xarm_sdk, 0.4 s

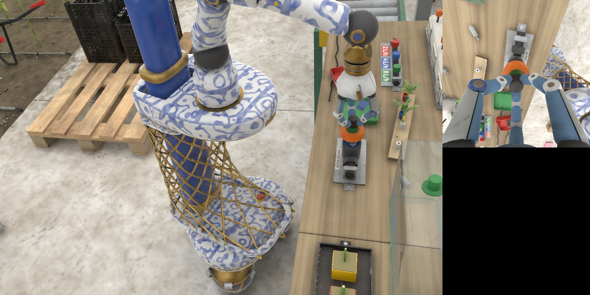R 529 -36 151, 0 0 -100, -100 -3 0, 18, tips 0 -17 145, 14 8 146, -16 9 146. Base. Camera 841 -833 886, -51 52 -68, 80 59 -15
arm.set_servo_cartesian([528.5, -36.0, 150.7, -180.0, -0.2, -88.1])
arm.set_gripper_position(109)
arm.move_thumb(0.0, -16.5, 145.5)
arm.move_index(14.3, 7.8, 146.1)
arm.move_middle(-15.9, 9.3, 145.9)
base.move(0.0, 0.0, 0.0)

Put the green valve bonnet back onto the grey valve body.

arm.set_servo_cartesian([529.5, -36.8, 143.4, -180.0, -0.1, -88.1])
arm.set_gripper_position(21)
arm.move_thumb(0.0, 0.4, 136.2)
arm.move_index(-9.7, -3.2, 130.1)
arm.move_middle(7.1, -4.7, 130.9)
base.move(0.2, 0.0, 0.0)
